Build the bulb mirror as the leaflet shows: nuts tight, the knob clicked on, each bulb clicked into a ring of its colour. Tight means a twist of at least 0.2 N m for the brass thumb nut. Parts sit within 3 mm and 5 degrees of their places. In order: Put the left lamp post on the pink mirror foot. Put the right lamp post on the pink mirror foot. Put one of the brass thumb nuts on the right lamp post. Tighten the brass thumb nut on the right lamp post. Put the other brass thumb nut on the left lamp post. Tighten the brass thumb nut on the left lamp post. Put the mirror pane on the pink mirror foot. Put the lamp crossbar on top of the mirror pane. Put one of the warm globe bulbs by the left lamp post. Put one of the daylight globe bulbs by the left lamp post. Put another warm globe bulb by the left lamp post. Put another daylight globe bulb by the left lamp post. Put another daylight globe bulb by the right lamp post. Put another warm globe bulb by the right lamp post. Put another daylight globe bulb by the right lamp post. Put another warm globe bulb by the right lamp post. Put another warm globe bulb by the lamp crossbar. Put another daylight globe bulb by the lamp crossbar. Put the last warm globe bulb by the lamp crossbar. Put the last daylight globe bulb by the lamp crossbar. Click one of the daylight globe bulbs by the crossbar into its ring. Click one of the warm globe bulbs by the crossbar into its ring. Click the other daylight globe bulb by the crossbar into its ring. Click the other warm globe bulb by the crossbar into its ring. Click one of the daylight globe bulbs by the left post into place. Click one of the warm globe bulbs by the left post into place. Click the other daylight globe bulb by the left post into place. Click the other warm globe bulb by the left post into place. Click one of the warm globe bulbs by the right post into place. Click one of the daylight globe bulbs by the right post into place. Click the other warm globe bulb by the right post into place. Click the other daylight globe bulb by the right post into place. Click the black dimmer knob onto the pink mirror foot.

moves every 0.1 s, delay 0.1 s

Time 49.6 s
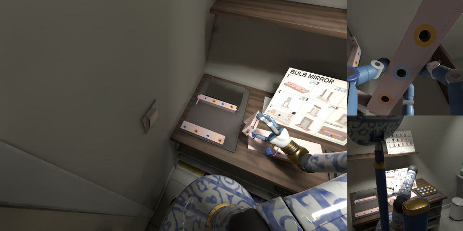C555 R594638342436480574554420525040t500466647i519516644m481517644e619573271 E526555

R521508492490519523500
R521509492491519522500
R521509491491520522500
R521508491490520522500
R522508491490520522500
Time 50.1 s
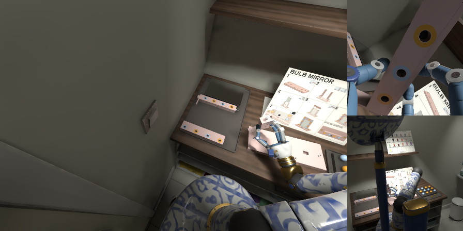C555 R607643338477477595588454510040t500466647i519516644m481517644e624577262 E526555

R522509491491521522500
R522509491492521521500
R521508491492521520500
R519507492493519518500
R515506494495514514500
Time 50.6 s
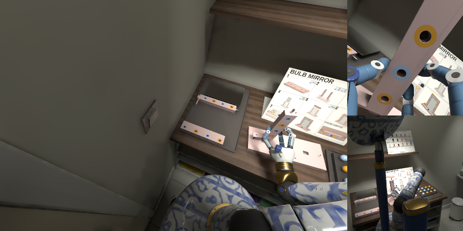C555 R620648333521492598597490479039t500466647i518516644m481517644e624575255 E526555

R509504497496509509500
R504501498498505505500
Rt500517494i494489496
hold
hold
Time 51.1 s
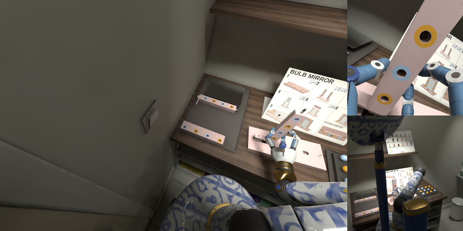C555 R624650332533500595595501467039t500466647i518516644m481517644e623573254 E526555

R500504502500498500500
R500509504500496500500
R500512506501495500500
R499514506501495501500
R499512503500496501500
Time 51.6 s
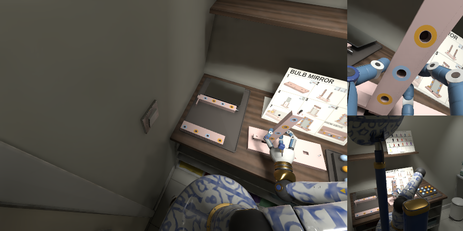C555 R624654334527499596596501473039t500466647i518516644m481517644e625576254 E526555

R500510501
R500508500
R500508500
R500507500
R500505500
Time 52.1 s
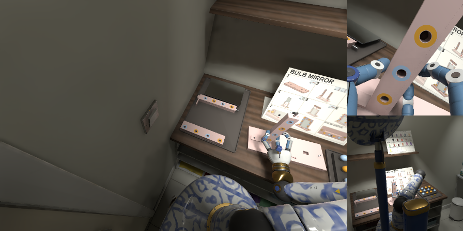C555 R623659334525499597597502475039t500466647i518516644m481517644e627581256 E526555

hold
hold
E498500
E481500
E452500
E419500
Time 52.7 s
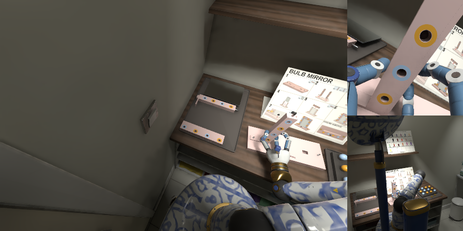C555 R622659336523499597597502477039t500466647i519516644m482517644e627583258 E525555

E395500
E389500
E403500
E434500
hold
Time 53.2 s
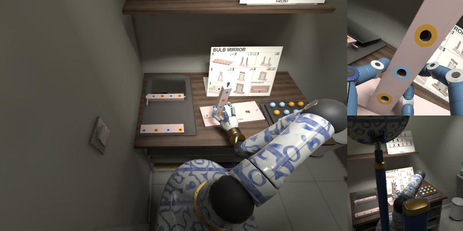C555 R559659381475499597597502525039t500466647i519516644m482517644e601583314 E497555

Ri494488496m506489496
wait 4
Rt500515496i495490497m506493497
Rt500506499i498496499m502496499
Rt500499500i501500500m499500500
Rt500499500i501501500
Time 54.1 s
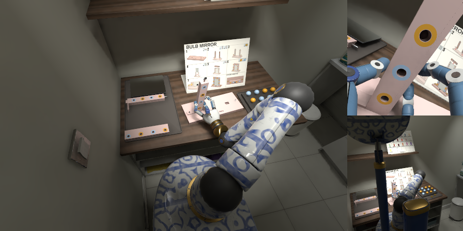C555 R541660386463499593593502537042t500464647i520517644m481517644e590583326 E490555

R500501500t500499499i501501500m498501500
Rt500499499i502501500m497501500
Rt500496499i505502500m494502500
Rt500490500i513505502m485505502
Rt500490500i515505502m484505502
Rt500495500i513504502m487503502
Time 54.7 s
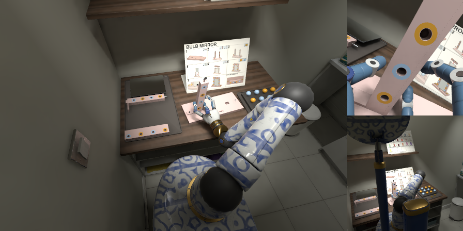C555 R541660386463500593593502537058t500457647i528520645m472520645e590583326 E490555

Ri508502501m492501501
Rt500501500
Ri502500500
R502499495
R504498489
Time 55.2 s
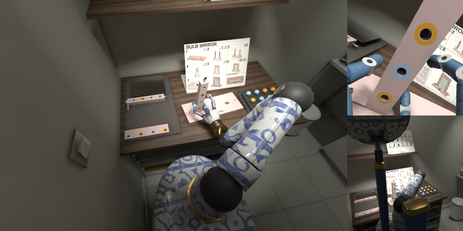C555 R541660386463500593593502537073t500455647i538523647m462522646e590583326 E490555

R505496480502499500500i501500500
R502493474503496500500t500501500
R490490473506490499500
R476486477511484499500
R463485481514479499500
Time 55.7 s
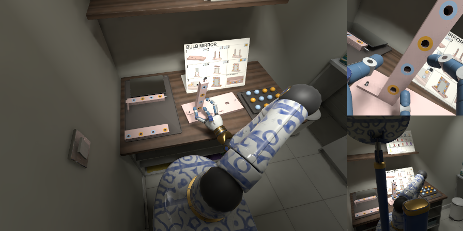C555 R539656375455494589589498545073t500455647i539523647m462522646e593582322 E490555

R455483483516475499500
R451482482518473499500
R451482479519473499500
R452482475519473499500
R453482473518473499500
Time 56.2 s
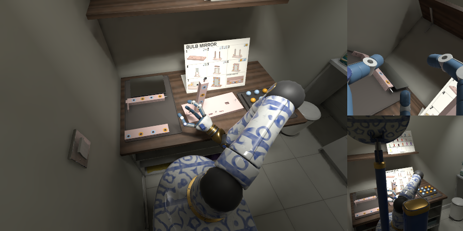C555 R515646363421473556561477576073t500455647i539523647m462522646e587585329 E490555

R454483471519473499500
R456484470519474499500
R459485468520474499500
R460486467520474499500
R463487468520475498500
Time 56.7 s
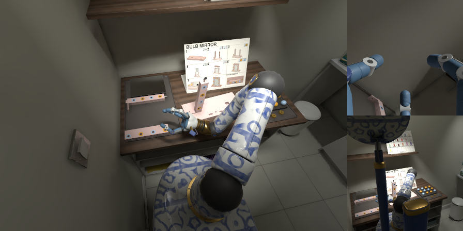C555 R491637346407464502522448583073t500455647i539523647m462522646e574582338 E490555

R465489470520475498500
R469491472521476498500
R471494474521477498500
R475497478522477498500
R477501483523478497500
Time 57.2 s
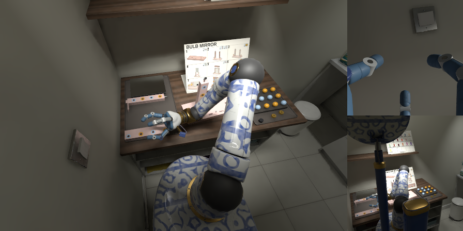C555 R474633329416476451488420559073t500455647i539523647m462522646e557574342 E490555

R481506491523479497500
R484510497523480496500
R487515505524481495500
R489519512524481495500
R490523521524482495500
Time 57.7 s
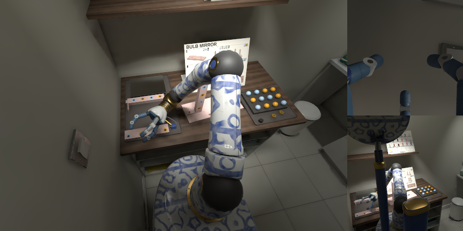C555 R466640326442511419467406511073t500455647i539523647m462522646e539568342 E490555

R491525528525482495500e465503501
R492527534526482495500
R492527538526482495500
R492526543525483496500
R492524547526483496500
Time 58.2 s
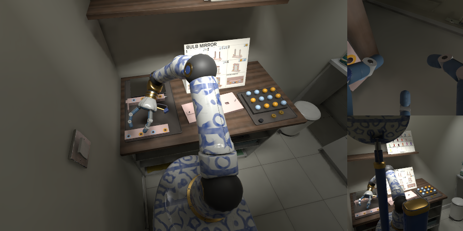C555 R463655343473552419465417458073t500455647i539523647m462522646e522571343 E490555

R492522551526482497500
R492518553526482498500
R493514554526483500500
R494511555527483501500
R496507557527482501500
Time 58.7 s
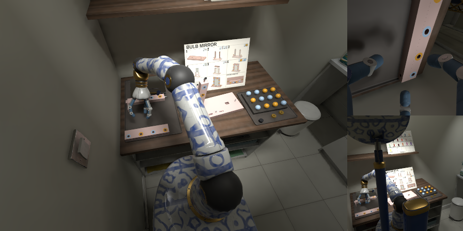C555 R459665372497585447484448416073t500455647i539523647m462522646e507581343 E490555

R498504558527483502500
R500501556526484503500
R503500554525485504500
R503499543520489504500
R504499530514493503500
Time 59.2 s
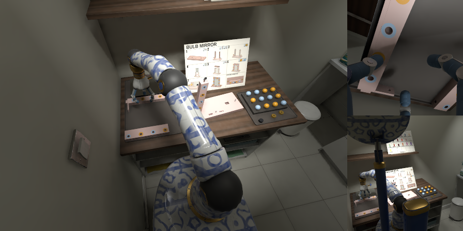C555 R459667402502599490513490401073t500455647i539523647m462522646e501585343 E490555

R503500516509496501500
hold
hold
R501500500
hold
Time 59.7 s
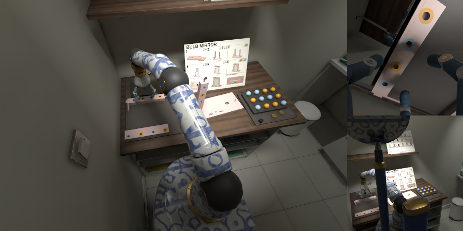C555 R459667408501600501518501402073t500455647i539523647m462522646e502583342 E490555

R501505496
R500512492
R499517489
R499521488499499501500
R499518491
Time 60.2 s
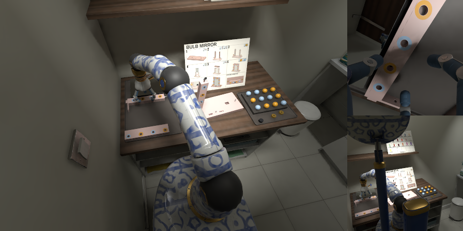C555 R459672405501600500518500402073t500455647i539523647m462522646e503581342 E490555

R500513495
R500507496
R501503494e497494496
R502501490e498490495
R503501488
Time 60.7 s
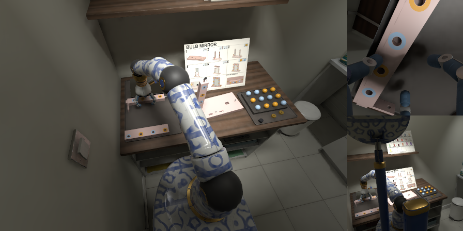C555 R459677402500600500519500402074t500455647i539523647m462522646e502581342 E490555

R503501487
R502501488t500502500
R501500490
R501498494
R500496500t500502500
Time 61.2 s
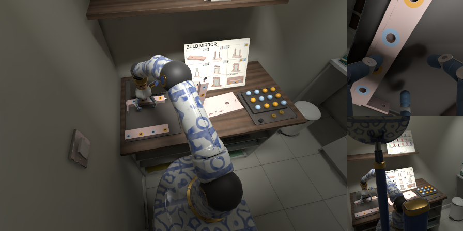C555 R461677396500600500519500402073t500455647i539523647m462522646e503574339 E490555

R499495506t500501500
R498497509t500499500
R498499510t500499500
R499499507
hold
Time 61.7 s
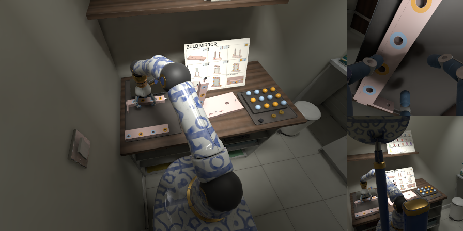C555 R460676399500600500519500402073t500456647i539523647m462522646e503577340 E490555

R500500500
hold
hold
R500501500500501500500
R499502500500503500500
R499504499
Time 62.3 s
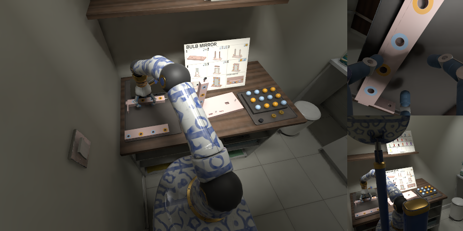C555 R460676400500600500518500402073t500456647i539523647m462522646e503577340 E490555

R500505498
R501504495
R502502490
R502501490t500502500
R502500492
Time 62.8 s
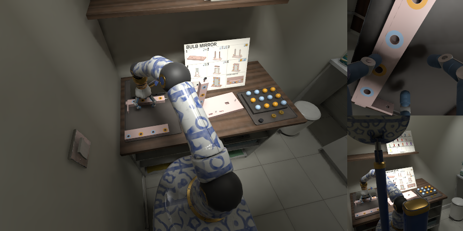C555 R460677397500600501516501401075t500453647i539523647m462522646e503576340 E490555

R500498498t500503500
R499496503t500503500
R499496508t500501500
R499498510
R499499507t500499500
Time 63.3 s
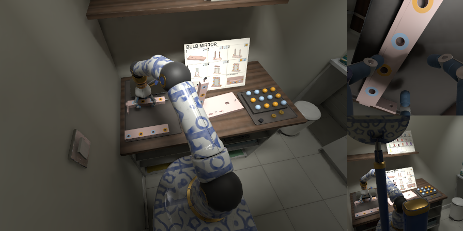C555 R460676398500600500516500401072t500456647i539523647m462522646e503576340 E490555

hold
R500500500
hold
hold
R500500502
R500501504
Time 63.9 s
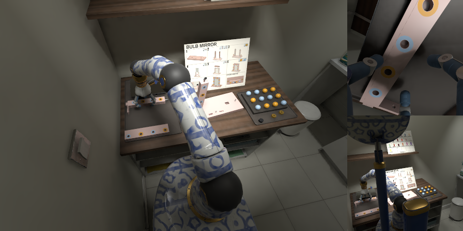C555 R460676399500600500516500401073t500456647i539523647m462522646e503577340 E490555

R499504505
R499506506
R500509504
R500511502
R500509501
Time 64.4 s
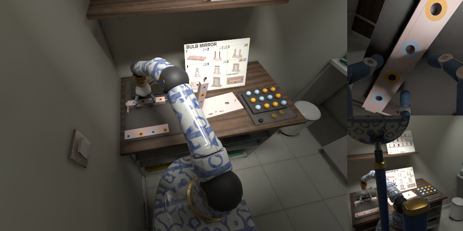C555 R459679402500600500516500401073t500456647i539523647m462522646e502581342 E490555

R500507500
R500504500
hold
R500500500
hold
Rt500502500i499499500m501499500
Rt500507500i494496500m506496500
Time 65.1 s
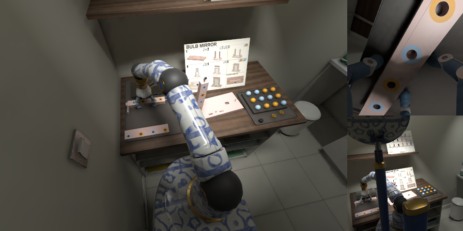C555 R459682402500600500516500401073t500456647i539523647m462522646e502583342 E490555

Rt500512500i490494500m510494500
Rt500512500i489494500m510494500
Rt500505500i489494500m510494500
Rt500497500i489493500m499500500
Rt500506498i496496498m504497498
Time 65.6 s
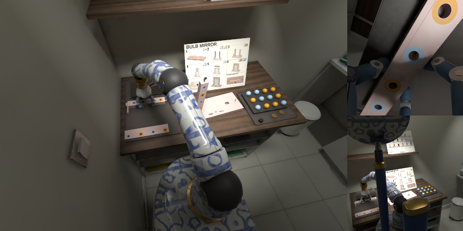C555 R459682402500600500516500401052t500465647i528518647m471517647e502583342 E490555

Rt500514496i493494496m509494496
Rt500521494i489491493m517490493
Rt500518494i488490494m515489494
Ri489489494m511488495
Rt500515495i491488495m506488497
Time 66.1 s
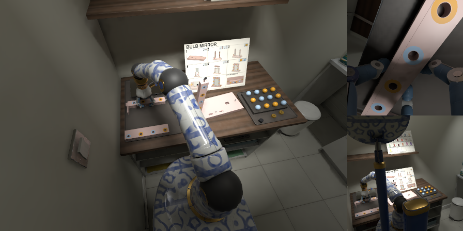C555 R459682402500600500516500401043t500467646i523517645m478517644e502583342 E490555

Ri492488496
Ri493487496m505487497
R500497500
R500494500
R501487500500501500500i489491495m511491495
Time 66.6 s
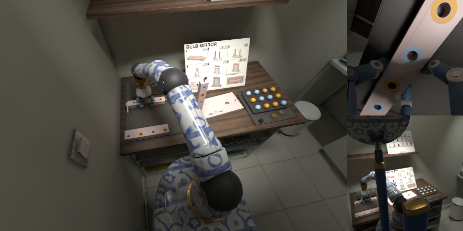C555 R459682402500600500516500401043t500465647i522516645m477515645e502583342 E490555

R502479500500502500500
R510474502499506503500
R519472504497511506500i493491496m509490495
R530474507495518509500i493491496
R537477509493523512500
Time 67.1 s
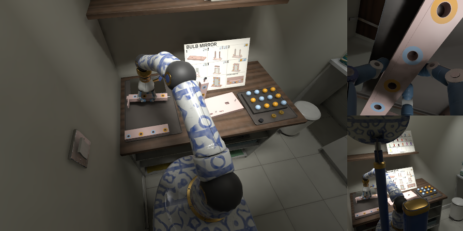C555 R465670403494600498504498400040t500466647i519516644m481516644e507576341 E490555

R542477510492526514500
R544476510491527515500
R542474510491527516500
R541473511490526517500
R541472512490525517500
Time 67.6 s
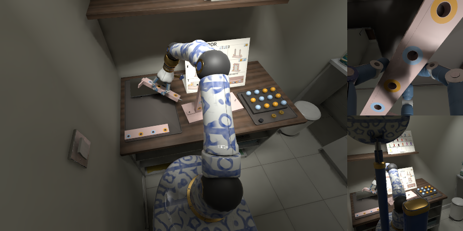C555 R485657408465593493460479411040t500466647i519516644m481516644e530568341 E490555

R540471513489525518500
R538470512488524518500
R537469512488523518500
R536469512487523519500
R535469511486522519500
